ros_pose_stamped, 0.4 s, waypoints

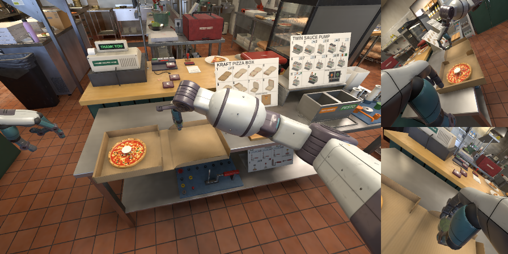R 764 -74 107, 2 0 -100, 100 1 2, 32, tips 21 31 153, 33 83 155, 9 85 155. L 685 431 175, 5 -13 -99, -36 92 -14, 51, tips 21 -9 153, 21 -106 154, 8 -54 93. Base. Head -11 42. Camera 186 -17 610, 72 -15 -67, -20 -98 0
right_pose: {position: {x: 0.7642, y: -0.0743, z: 0.1074}, orientation: {x: 0.702, y: 0.712, z: 0.008, w: 0.006}}
right_gripper: {position: 0.0322}
right_thumb: {thumb_x: 0.0213, thumb_y: 0.0313, thumb_z: 0.1530}
right_index: {index_x: 0.0334, index_y: 0.0825, index_z: 0.1546}
right_middle: {middle_x: 0.0094, middle_y: 0.0854, middle_z: 0.1548}
left_pose: {position: {x: 0.6853, y: 0.4308, z: 0.1755}, orientation: {x: -0.183, y: 0.981, z: -0.068, w: 0.013}}
left_gripper: {position: 0.0506}
left_thumb: {thumb_x: 0.0213, thumb_y: -0.0091, thumb_z: 0.1528}
left_index: {index_x: 0.0211, index_y: -0.1061, index_z: 0.1545}
left_middle: {middle_x: 0.0085, middle_y: -0.0542, middle_z: 0.0933}
base: {forward: 0.0000, left: 0.0000, turn_left: 0.000}
head: {pan: -0.200, tilt: 0.740}

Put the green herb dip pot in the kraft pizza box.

right_pose: {position: {x: 0.7619, y: 0.0437, z: 0.0764}, orientation: {x: 0.702, y: 0.713, z: 0.009, w: 0.007}}
right_gripper: {position: 0.0177}
right_thumb: {thumb_x: 0.0226, thumb_y: 0.0449, thumb_z: 0.1499}
right_index: {index_x: 0.0326, index_y: 0.0767, index_z: 0.1534}
right_middle: {middle_x: 0.0092, middle_y: 0.0773, middle_z: 0.1525}
left_pose: {position: {x: 0.6851, y: 0.4311, z: 0.1757}, orientation: {x: -0.183, y: 0.981, z: -0.069, w: 0.014}}
left_gripper: {position: 0.0511}
left_thumb: {thumb_x: 0.0214, thumb_y: -0.0091, thumb_z: 0.1529}
left_index: {index_x: 0.0211, index_y: -0.1063, index_z: 0.1545}
left_middle: {middle_x: 0.0085, middle_y: -0.0542, middle_z: 0.0934}
